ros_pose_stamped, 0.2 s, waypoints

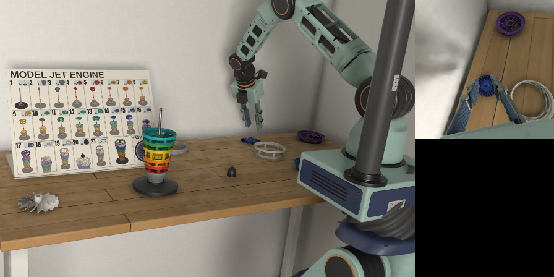R 674 -85 837, 24 -44 -86, -87 -48 0, 34. Base. Camera -768 911 1300, 83 -47 -30, -46 -88 10
pose: {position: {x: 0.6737, y: -0.0855, z: 0.8372}, orientation: {x: 0.832, y: -0.490, z: 0.226, w: 0.133}}
gripper: {position: 0.0339}
base: {forward: 0.0000, left: 0.0000, turn_left: 0.000}

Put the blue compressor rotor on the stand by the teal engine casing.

pose: {position: {x: 0.6751, y: -0.0840, z: 0.8212}, orientation: {x: 0.832, y: -0.489, z: 0.226, w: 0.133}}
base: {forward: -0.0001, left: 0.0002, turn_left: 0.000}
